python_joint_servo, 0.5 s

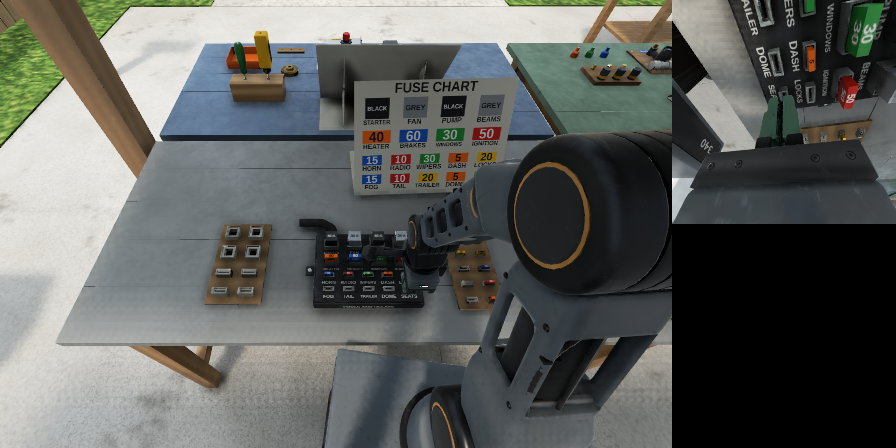R joints -12 12 142 -1 26 -86, 338 58 72, 1 0 -100, 99 14 1, 4. Torso joints 534. Base. Head 8 54. Camera 13 177 703, 58 8 -81, 14 -99 0
arm.servo_j([-0.207, 0.213, 2.473, -0.010, 0.447, -1.494])
arm.gripper.move(0.004)
torso.move(0.534)
base.move(0.000, 0.000, 0.000)
head.move(0.139, 0.939)

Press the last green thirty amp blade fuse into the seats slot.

arm.servo_j([-0.206, 0.241, 2.473, -0.010, 0.418, -1.495])
arm.gripper.move(0.000)
head.move(0.137, 0.939)
